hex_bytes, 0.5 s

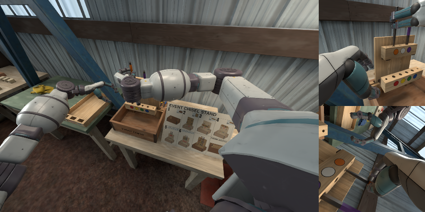R -175 306 615, 24 7 97, -97 3 24, 8, tips 22 43 154, 30 72 154, 6 72 155. L -337 476 601, 63 77 5, -37 36 -86, 69, tips 21 -13 153, 30 -102 154, 6 -103 154. Base. Head -32 44. Camera 735, 0 69 72, 100 0 0

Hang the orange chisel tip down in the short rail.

8A880A80A800800800FFF8008008008008008008008008008008008008008008006B1800800800800800800800800800800800800800800
